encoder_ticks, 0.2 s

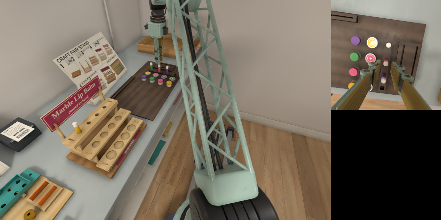R joints 27 51 64 0 65 -57, 898 -450 918, 0 0 -100, 49 -87 0, 32. Torso joints 10. Base. Head -38 44. Camera 45 160 1443, 57 -44 -70, -61 -79 0
2360,2627,2775,2048,2791,1401,32,10,0,0,2048,1617,2549

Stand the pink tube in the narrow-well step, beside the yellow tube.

2359,2633,2785,2048,2773,1402,32,10,0,0,2048,1617,2549
